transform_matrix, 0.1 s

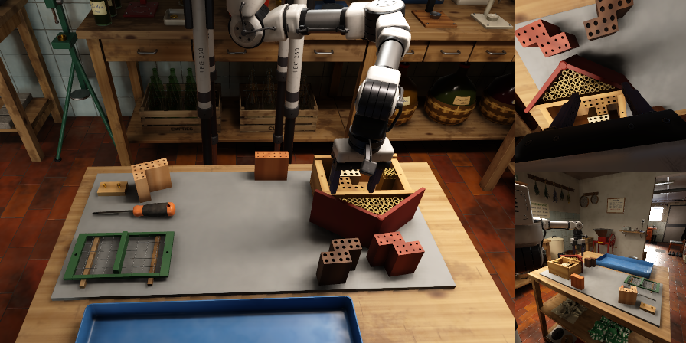R 732 207 161, -1 0 -100, 3 -100 0, 73. Base. Camera 1328 -45 754, -74 5 -67, 5 100 2
matrix: 0.999 0.034 -0.013 0.732 0.033 -0.999 -0.004 0.207 -0.013 0.004 -1.000 0.161; gripper: 0.073
base: 0.000 0.000 0.000

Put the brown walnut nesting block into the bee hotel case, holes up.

matrix: 0.999 0.042 -0.007 0.783 0.042 -0.999 0.007 0.196 -0.007 -0.007 -1.000 0.160
